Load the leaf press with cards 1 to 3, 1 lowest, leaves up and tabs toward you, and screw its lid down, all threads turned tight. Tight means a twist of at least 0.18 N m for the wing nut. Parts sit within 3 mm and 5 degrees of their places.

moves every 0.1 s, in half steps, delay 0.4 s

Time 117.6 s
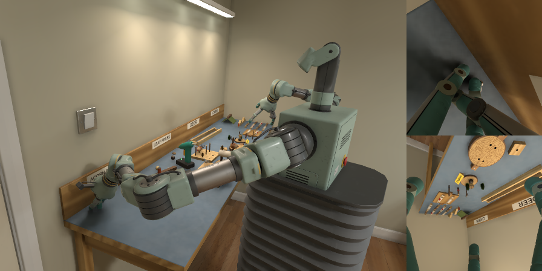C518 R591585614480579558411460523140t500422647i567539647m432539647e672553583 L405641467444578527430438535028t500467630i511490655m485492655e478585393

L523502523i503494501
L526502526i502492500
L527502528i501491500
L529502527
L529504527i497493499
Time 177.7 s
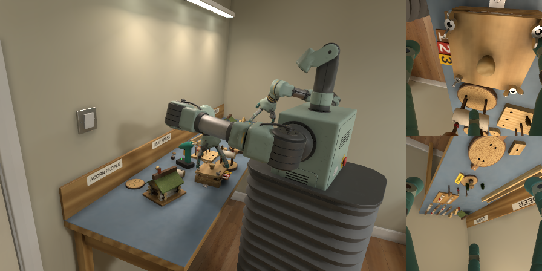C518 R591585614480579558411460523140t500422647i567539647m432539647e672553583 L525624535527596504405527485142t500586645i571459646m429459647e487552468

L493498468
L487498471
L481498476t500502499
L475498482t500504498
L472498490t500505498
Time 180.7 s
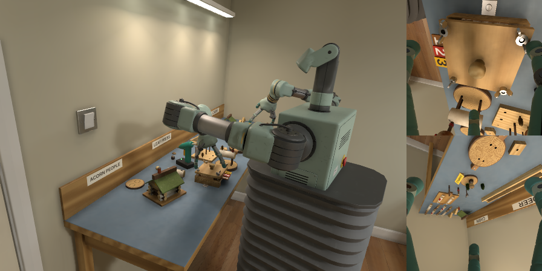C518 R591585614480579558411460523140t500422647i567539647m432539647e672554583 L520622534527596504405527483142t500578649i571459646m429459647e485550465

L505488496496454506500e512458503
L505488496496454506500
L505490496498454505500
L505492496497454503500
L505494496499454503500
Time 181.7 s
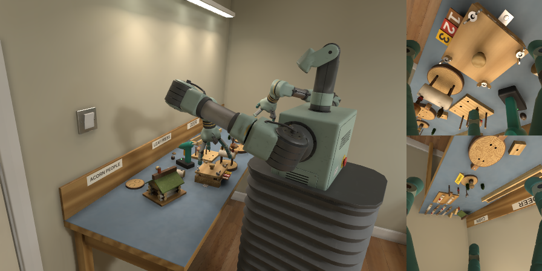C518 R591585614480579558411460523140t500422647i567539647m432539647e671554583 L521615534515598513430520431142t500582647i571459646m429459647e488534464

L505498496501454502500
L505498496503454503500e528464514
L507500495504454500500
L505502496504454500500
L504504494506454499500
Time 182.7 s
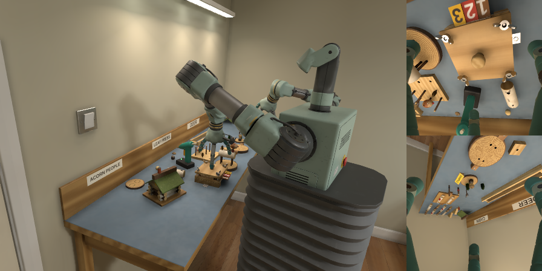C518 R591585614480579558411460523140t500422647i567539647m432539647e671553583 L522615533501598521489521403142t500582646i571459646m429459647e498519467

L505504496506462499500e507504510
L503510497504472500500
L502518495504482500500
L500526496e493528514
L500530496502496499500e485536511
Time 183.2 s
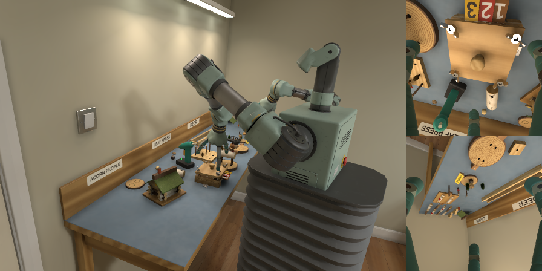C518 R591585614480579558411460523140t500422647i567539647m432539647e671553583 L523617533493597525521525406142t500582646i571459646m429459647e503515470

L501524497e484536509
L501514497e492522506
Le495512504
hold
hold
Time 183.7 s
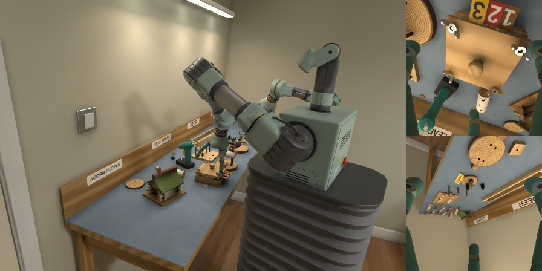C518 R591585614480579558411460523140t500422647i567539647m432539647e671553583 L523621533490596526534528410142t500582646i571459646m429459647e502518472

L498496496
L488496498
L478496501498500501500
L472498501
L473498503
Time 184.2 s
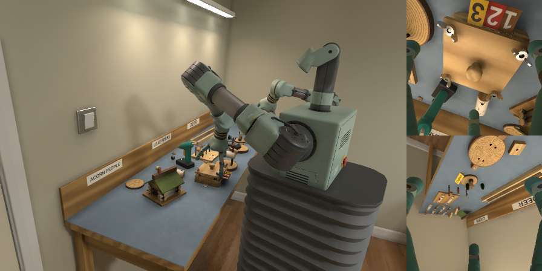C518 R591585614480579558411460523140t500422647i567539647m432539647e671553583 L523623533490596526534528410142t500582646i571459646m429459647e501520472

L475498508
L478498514t500498501
L485498520t500497502
L492498521t500496502
L502498521t500494502
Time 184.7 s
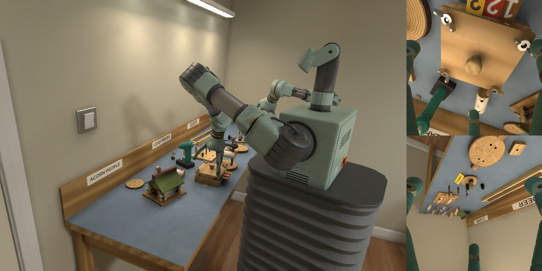C518 R591585614480579558411460523140t500422647i567539647m432539647e671553583 L519623533490596525535527410142t500584646i571459646m429459647e499521471

L510498518t500494502
L519498514
L525498507t500496502
L529498503
L530498498502498499500
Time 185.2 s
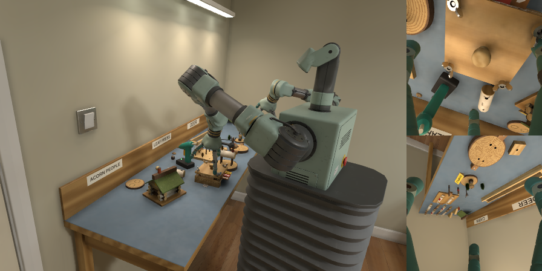C518 R591585614480579558411460523140t500422647i567539647m432539647e671553583 L516623538490596525534527410142t500583646i571459646m429459647e499524472

L531498491
L528498484t500501499
L523498477t500503498
L517498473t500505498
L508498473t500506498
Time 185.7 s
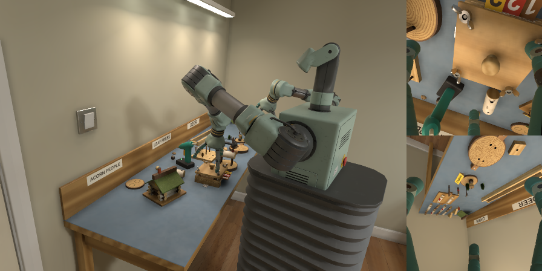C518 R591585614480579558411460523140t500422647i567539647m432539647e671553583 L521623540490596525534527410142t500578648i571459646m429459647e502523475

L500498474t500507498
L489498479t500507497
L480498483
L473498488t500505498
L472498490
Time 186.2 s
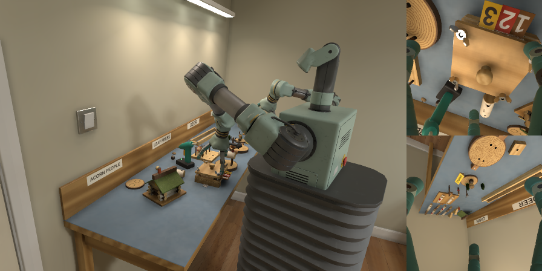C518 R591585614480579558411460523140t500422647i567539647m432539647e671553583 L525623536490596525535527410142t500578648i571459646m429459647e503521475

L472498495
L470498502t500499500
L473498509
L478498516t500496501
L487496521t500495502
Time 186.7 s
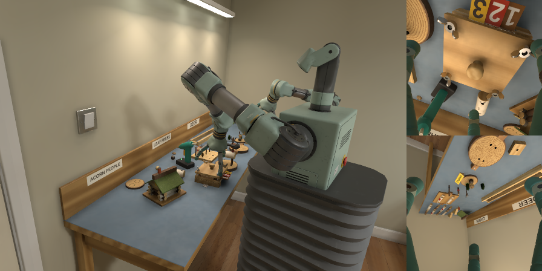C518 R591585614480579558411460523140t500422647i567539647m432539647e671553583 L522623533490596526535527410142t500585645i571459646m429459647e500521472

L495496524
L504496520t500494503
L513498516t500494503
L522498510t500494503
L527498506t500494502
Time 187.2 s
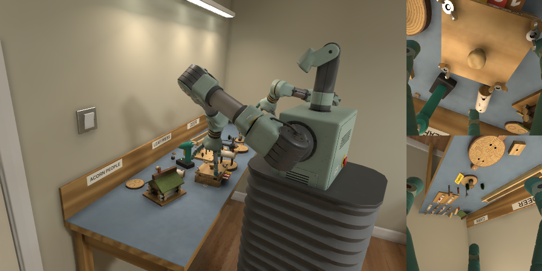C518 R591585614480579558411460523140t500422647i567539647m432539647e671553583 L516624536490596525535527410142t500587644i571459646m429459647e498523471

L529498501t500496502
L532498497
L530498489
L528498484t500502499
L522498475t500504498
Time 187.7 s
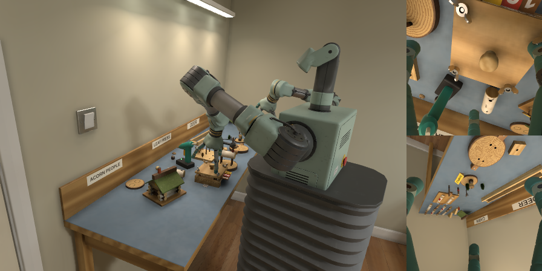C518 R591585614480579558411460523140t500422647i567539647m432539647e671553583 L518623539490596525534527410142t500581647i571459646m429459647e500524474

L516498471t500505497
L505498472t500506497
L495498474t500507497
L485498480t500507498
L478498483t500506498
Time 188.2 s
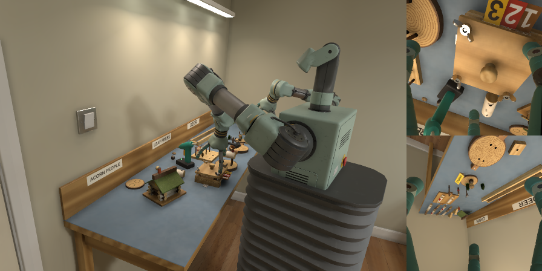C518 R591585614480579558411460523140t500422647i567539647m432539647e672553583 L524623538490596525534527410142t500576649i571459646m429459647e503522475

L474498489t500505498
L475500491
L480498493
Lt500499500
Lt500498501
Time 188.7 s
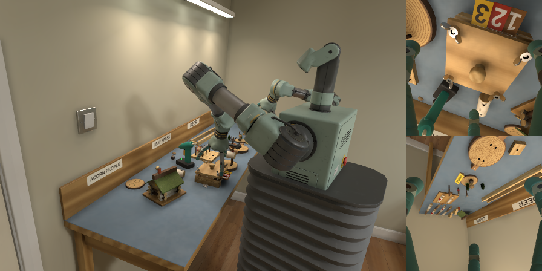C518 R591585614480579558411460523140t500422647i567539647m432539647e671553583 L523623534490596526535527410142t500582646i571459646m429459647e501521473

Lt500497502
L499498498t500496502
hold
Lt500495502
Lt500495502
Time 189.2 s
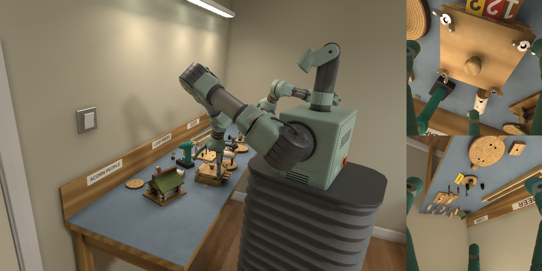C518 R591585614480579558411460523140t500422647i567539647m432539647e671553583 L520624533490596525535527410142t500586644i571459646m429459647e499521471

Lt500495502
L496498500t500495502
L487498506t500495502
L481498511t500494502e485522496
L478498516e481530497
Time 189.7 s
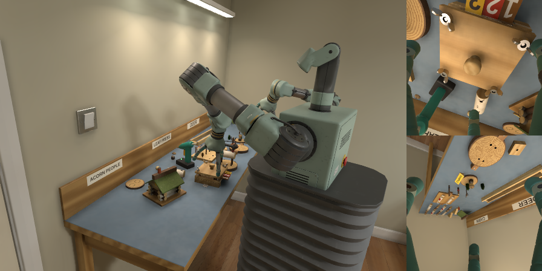C518 R591585614480579558411460523140t500422647i567539647m432539647e671553583 L520624533490596525535527410142t500584646i571459646m429459647e499521471

L485498520e486530502
L492496523t500495502e495522509
L504498520
L515498515
L524498509
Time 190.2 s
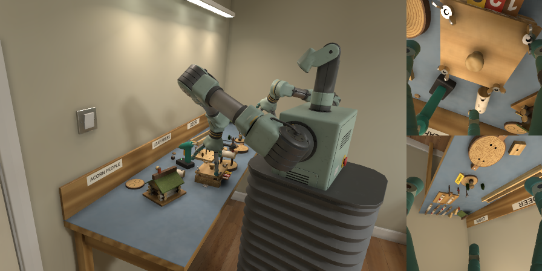C518 R591585614480579558411460523140t500422647i567539647m432539647e671553583 L517624535490596525535527410142t500583646i571459646m429459647e497524470

L527498506t500499500
L527498502t500501500
L529498496
L528498490t500502499
L528498484t500503498
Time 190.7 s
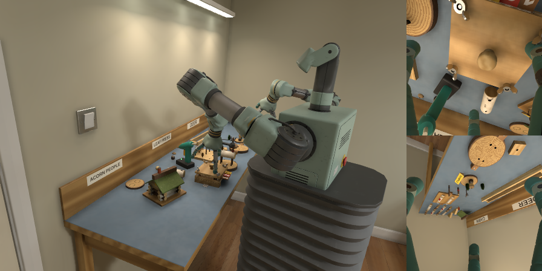C518 R591585614480579558411460523140t500422647i567539647m432539647e672553583 L518624539490596525534527410142t500579648i571459646m429459647e498526472

L521498478t500504498
L514498472t500506498
L505498472t500506498
L495498474t500506498
L487498480t500505498
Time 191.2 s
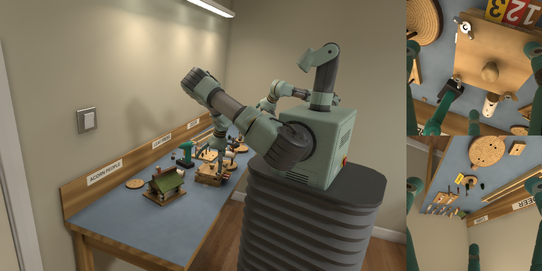C518 R591585614480579558411460523140t500422647i567539647m432539647e672553583 L523624539490596525534527410142t500577648i571459646m429459647e501525475

L480498483
L476498489
L471498493t500502499
L471498497
L471498504t500499500
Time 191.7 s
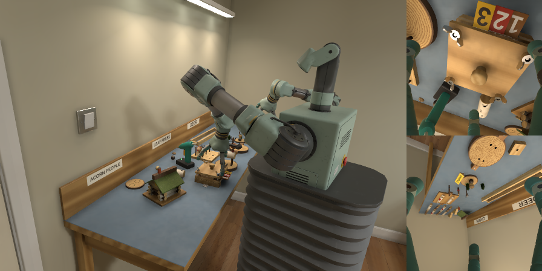C518 R591585614480579558411460523140t500422647i567539647m432539647e671553583 L524624534490596525535527410142t500582647i571459646m429459647e500523473

L474498511t500498501
L479498518t500496502
L487496521t500495502
L497496523t500494503
L507496521t500494503
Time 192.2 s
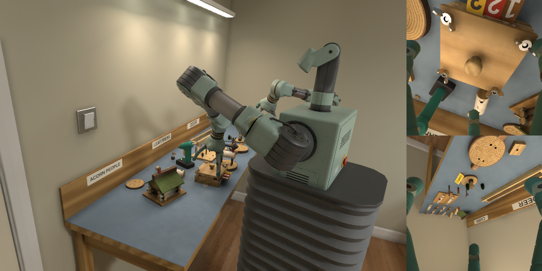C518 R591585614480579558411460523140t500422647i567539647m432539647e671553583 L519624534490596525535527410142t500586645i571459646m429459647e497524470

L515498515t500494503
L523498508t500494502
L528498503
L529498501
L531498496t500499500
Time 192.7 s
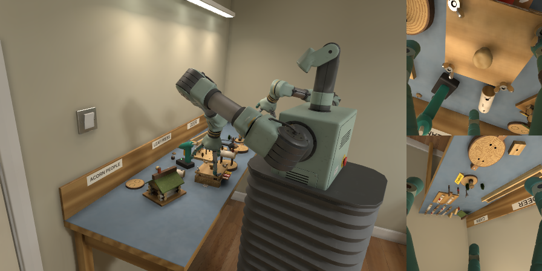C518 R591585614480579558411460523140t500422647i567539647m432539647e671553583 L517624538490596525535527410142t500583646i571459646m429459647e498526472

L528498488t500501500
L527498482t500503499
L520498476t500505498
L514498472
L502498473t500505498
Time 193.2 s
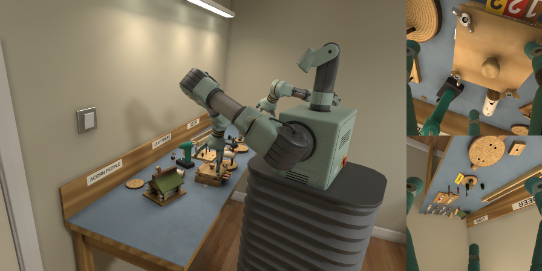C518 R591585614480579558411460523140t500422647i567539647m432539647e672553583 L521624540490596525534527410142t500577648i571459646m429459647e500526474

L491496473t500505498
L482496479
L478496485
L476498491
L474498496
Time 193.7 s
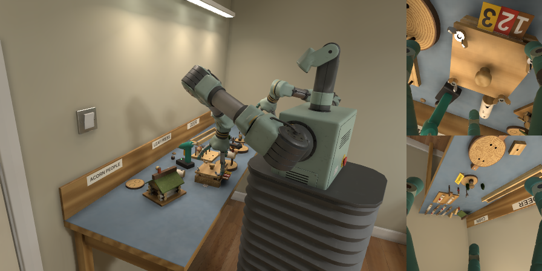C518 R591585614480579558411460523140t500422647i567539647m432539647e671553583 L525624536490596526535527410142t500578648i571459646m429459647e501524474

L473498498
L472498501t500499501
L477498501
L480498500t500495502
Lt500493503
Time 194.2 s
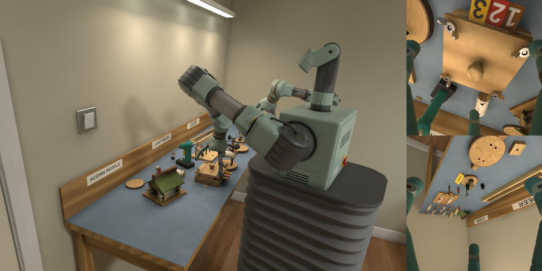C518 R591585614480579558411460523140t500422647i567539647m432539647e671553583 L522624534490596525536527411142t500583646i571459646m429459647e498524471

Lt500492503
Lt500491503
Lt500491504
L488498497500500504500t500490504
L486496493502492504500t500489504
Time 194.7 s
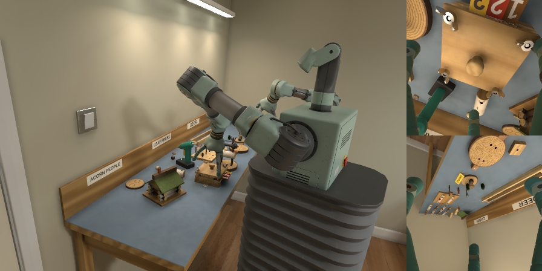C518 R591585614480579558411460523140t500422647i567539647m432539647e671553583 L520624534491596525537526411142t500587645i571459646m429459647e497525470

L483496486502482504500t500489504
L482496479502472504500t500489504
L483496475500464504500e505494502
L484496472500460504500t500491503e504496500
L485496474502460504500
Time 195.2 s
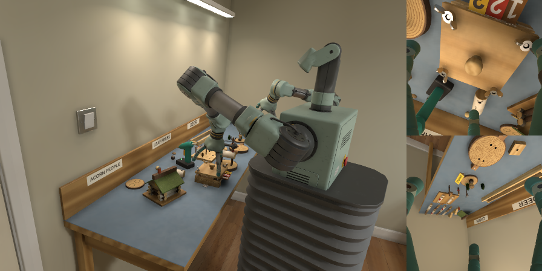C518 R591585614480579558411460523140t500422647i567539647m432539647e671553583 L519624533490597524540526412142t500585645i571459646m429459647e497524470

L487496475502462504500t500496501
L491496480501468502500t500498501
L493496483501476502500t500500501e502500504
L495496489500486500500t500502500e494508501
Lt500504499e493510499
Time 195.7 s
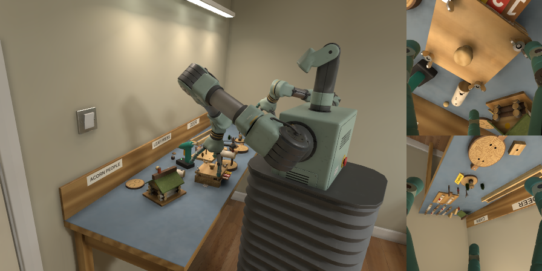C518 R591585614480579558411460523140t500422647i567539647m432539647e671554583 L516624529483596521561527426142t500577648i571459646m429459647e498522470

L497498497500498500500t500505498
L494500501t500504498e488518498
L489498505e486520497
L485498506
L485498506
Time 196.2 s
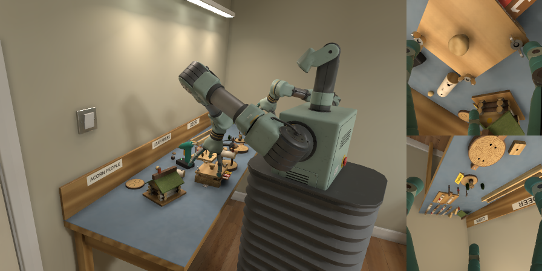C518 R591585614480579558411460523140t500422647i567539647m432539647e671553583 L514624526479596518573527437142t500578649i571459646m429459647e499521470

L485498506
L485498506
L482498508t500496501
L482498508t500493502
L481498511t500490504
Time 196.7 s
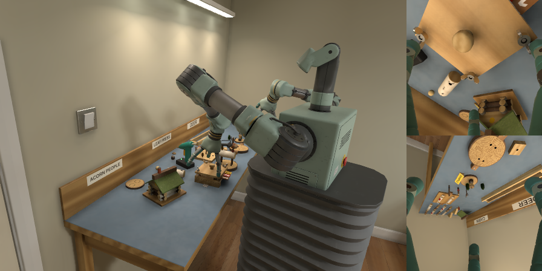C518 R591585614480579558411460523140t500422647i567539647m432539647e671553583 L512624527479596517573527437142t500584646i571459646m429459647e497523469

L482496510t500487505
Lt500484506
L489496505t500482507
Lt500480508
Lt500478508
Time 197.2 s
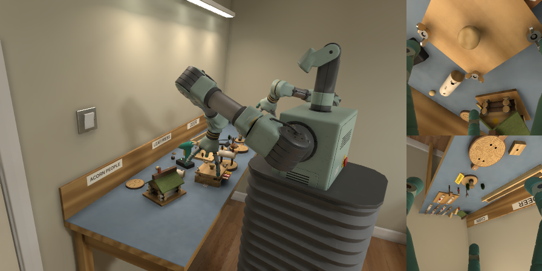C518 R591585614480579558411460523140t500422647i567539647m432539647e671553583 L510624529480596517573527437142t500591642i571459646m429459647e496525469

Lt500476509
Lt500475509
Lt500474509
Lt500474508
Lt500474508
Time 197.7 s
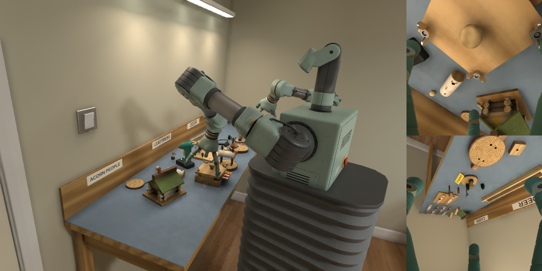C518 R591585614480579558411460523140t500422647i567539647m432539647e671553583 L510624529480597517573526437142t500590643i571459646m429459647e496525469

Lt500473508
L494494501t500473507
L502494490t500472507
L507478486t500472507
L507456486502502504500t500474506
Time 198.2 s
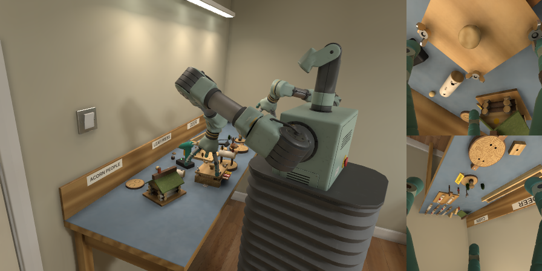C518 R591585614480579558411460523140t500422647i567539647m432539647e671553583 L510624529481597516573525437142t500587645i571459646m429459647e496525469

L503446492501512502500t500479505
L503454501498526501500t500483503
L505476502493538499500t500504499
L507486501491546499500t500519496
L505488502490548498500t500520495
